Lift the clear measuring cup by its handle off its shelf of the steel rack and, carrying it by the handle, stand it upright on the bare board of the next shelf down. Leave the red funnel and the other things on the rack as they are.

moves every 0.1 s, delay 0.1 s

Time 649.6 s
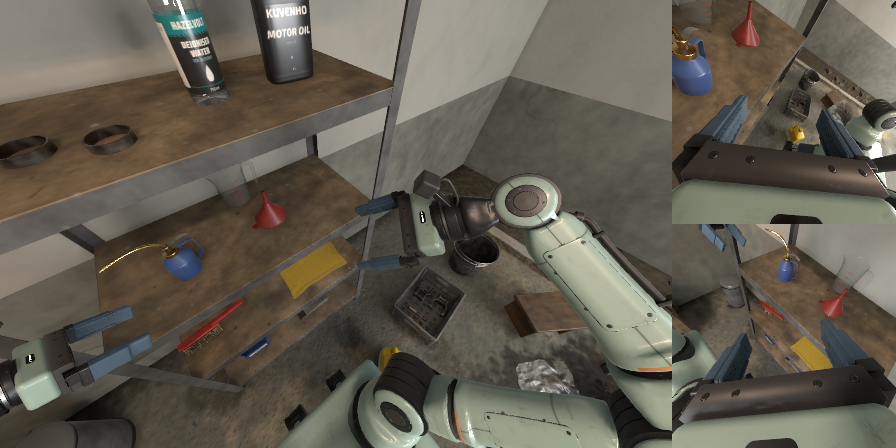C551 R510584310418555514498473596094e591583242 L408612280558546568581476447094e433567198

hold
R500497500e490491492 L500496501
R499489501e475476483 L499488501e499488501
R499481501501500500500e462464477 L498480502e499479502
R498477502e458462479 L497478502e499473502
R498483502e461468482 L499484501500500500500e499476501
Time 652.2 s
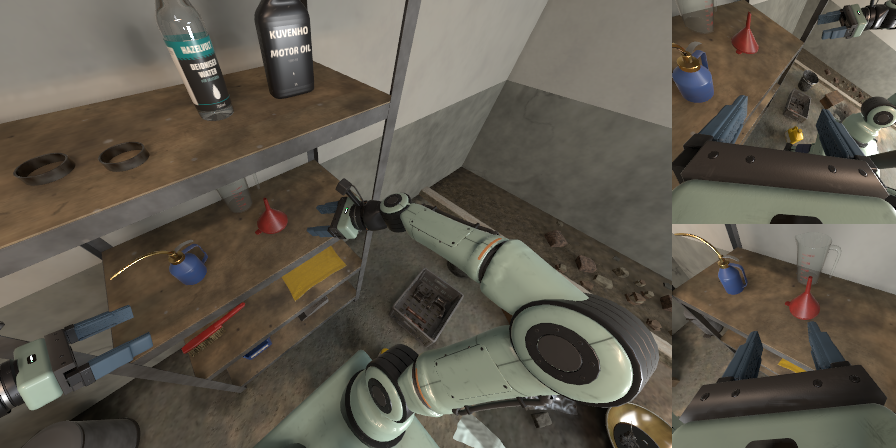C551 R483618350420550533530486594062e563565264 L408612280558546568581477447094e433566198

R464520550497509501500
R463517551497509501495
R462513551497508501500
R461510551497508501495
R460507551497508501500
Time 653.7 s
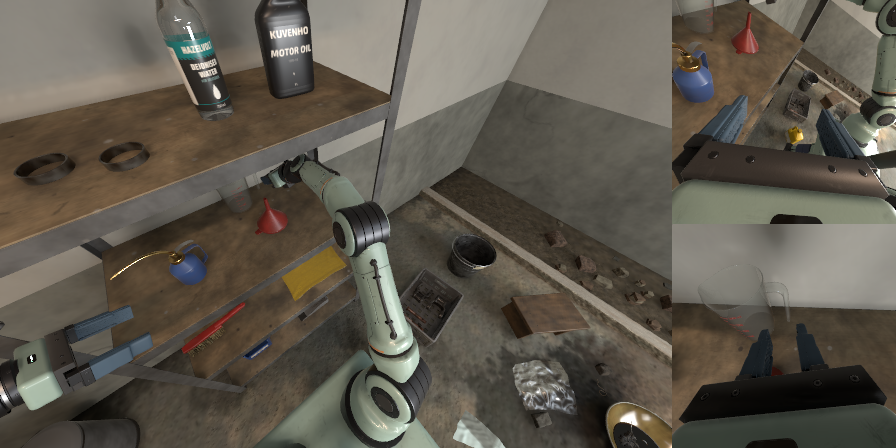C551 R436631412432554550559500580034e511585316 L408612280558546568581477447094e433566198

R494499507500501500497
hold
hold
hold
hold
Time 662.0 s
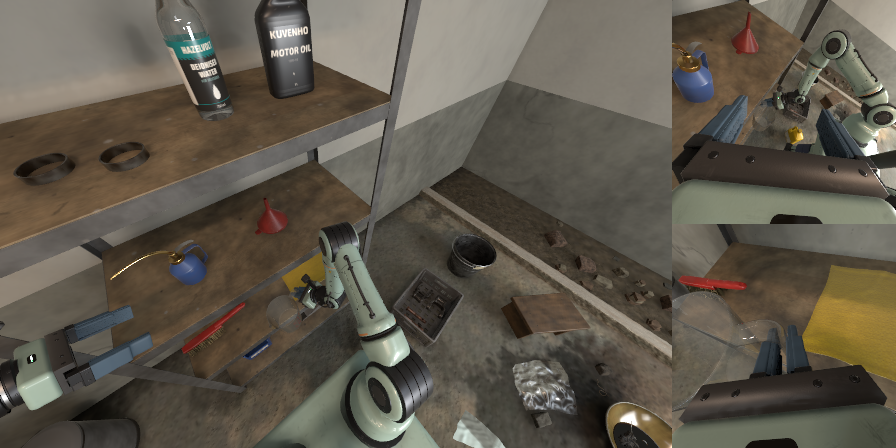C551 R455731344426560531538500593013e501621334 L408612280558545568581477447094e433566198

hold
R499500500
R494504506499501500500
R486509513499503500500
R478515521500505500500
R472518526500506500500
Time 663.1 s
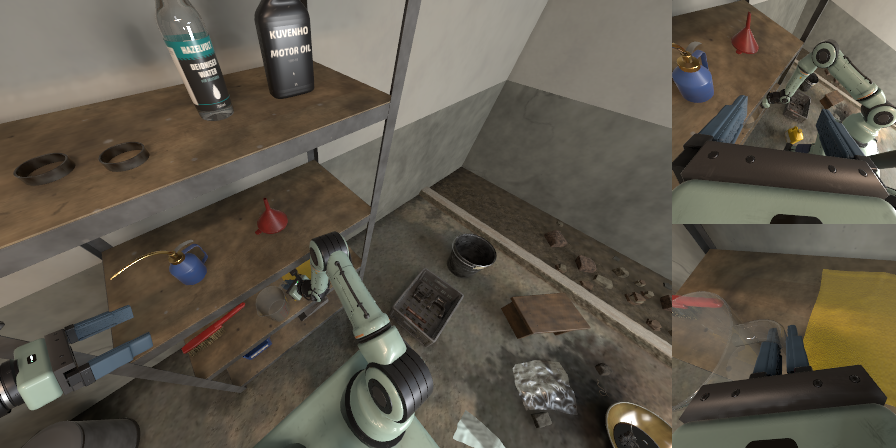C551 R440741358429560537547500588013e494631332 L408612280558545568581477447094e433566198

R489517511
R494516506
R496515504
R498514501
R499511501
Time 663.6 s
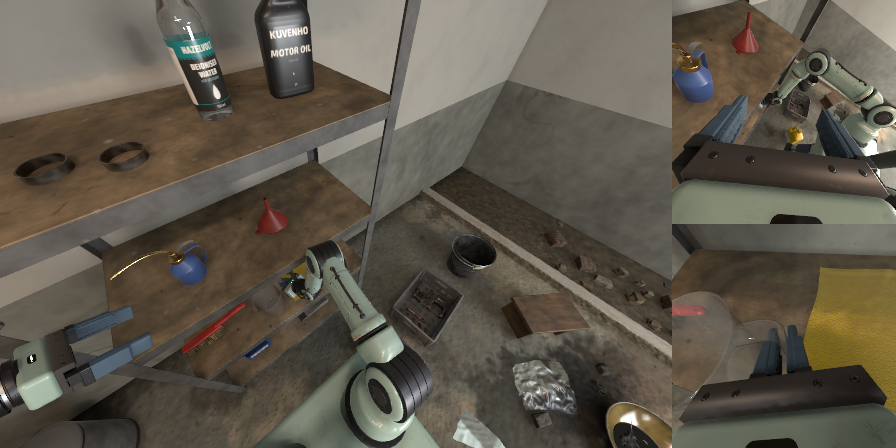C551 R435749363431560540550500587013e491640331 L408612280558545568581477447094e433566198

hold
hold
hold
hold
R499502500501500499519
R500502499
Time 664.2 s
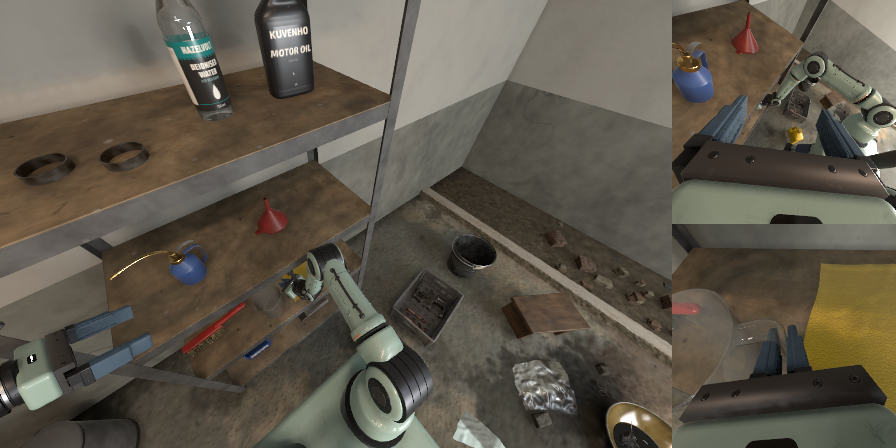C551 R435751363430560539550501587013e492643332 L408612280558545568581477447094e433566198

R507496495501501499500
R516487491
R525479485
R531476481500500500519
R536477475e509473503
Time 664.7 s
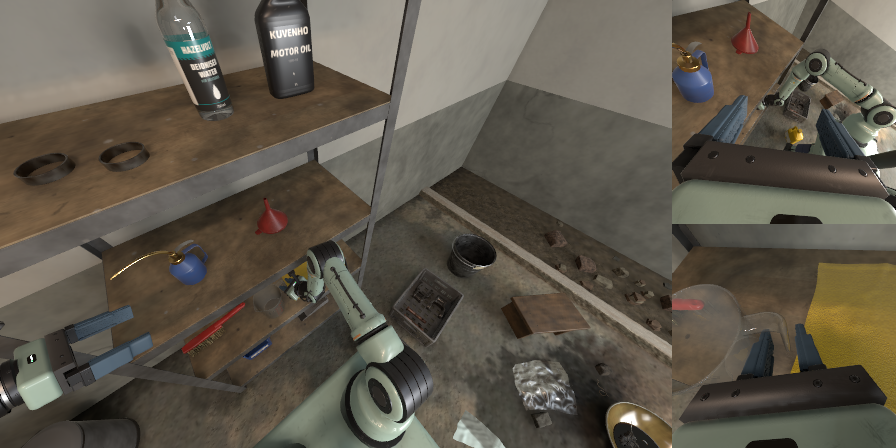C551 R439748361431560541551499586032e492639332 L408612280558545568581477447094e433566198

R540479472500500500516
R540482469
R538485470500500500509
R532488474
R525491480
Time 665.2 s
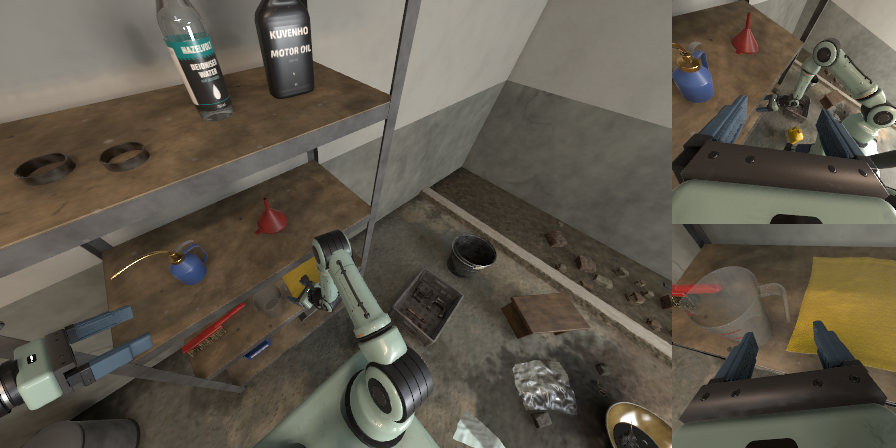C551 R456739349432561541551499586076e497629334 L408612280558545568581477447094e433566198

R515495488
hold
hold
hold
hold
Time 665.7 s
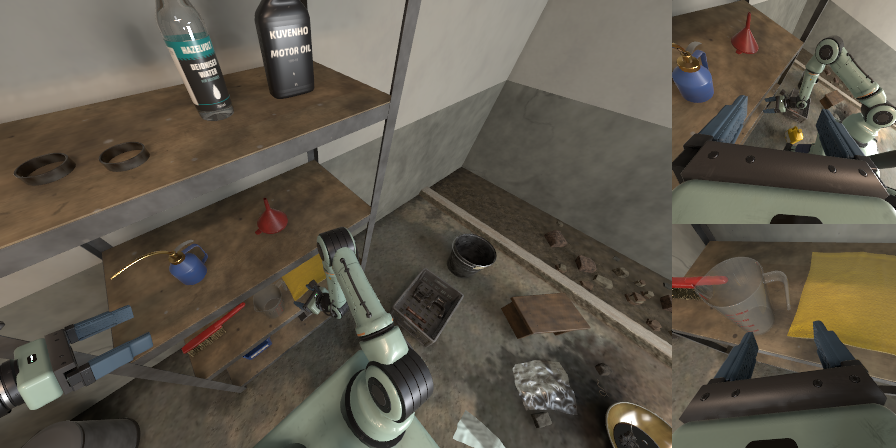C551 R462737343431560541551499586076e499628334 L408612280558545568581477447094e433566198

hold
hold
hold
hold
hold
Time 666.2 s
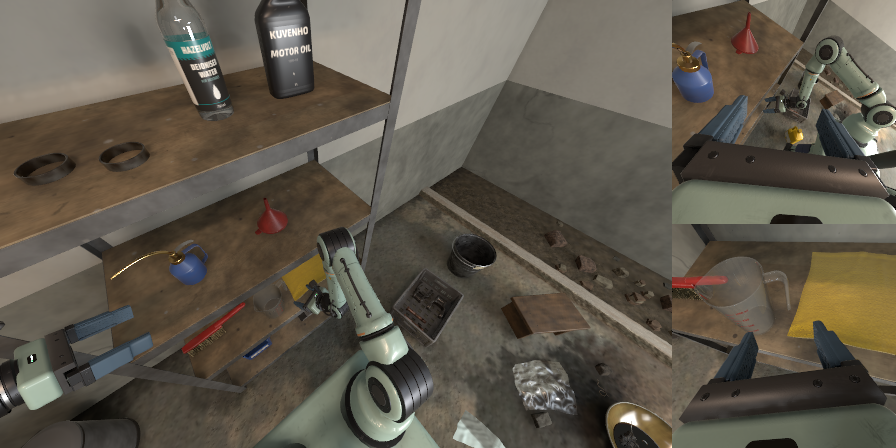C551 R462737343431560541550499586076e499628334 L408612280558545568581477447094e433566198

hold
hold
hold
hold
hold
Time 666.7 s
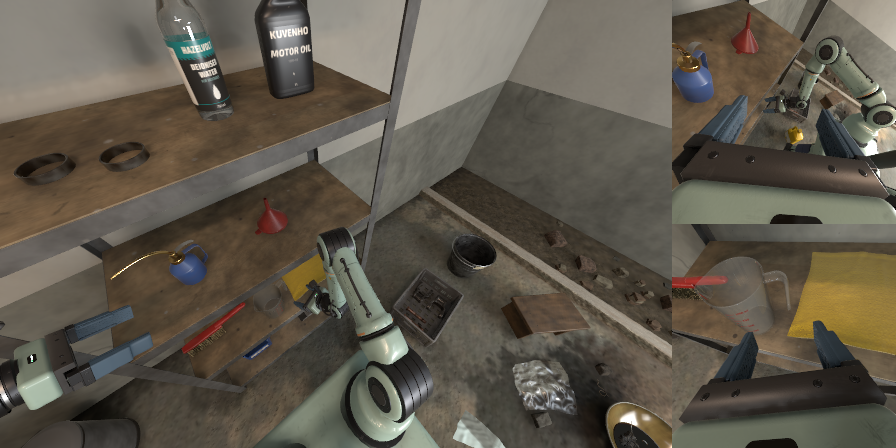C551 R462737343431560541550499586076e499628334 L408612280558545568581477447094e433566198

done
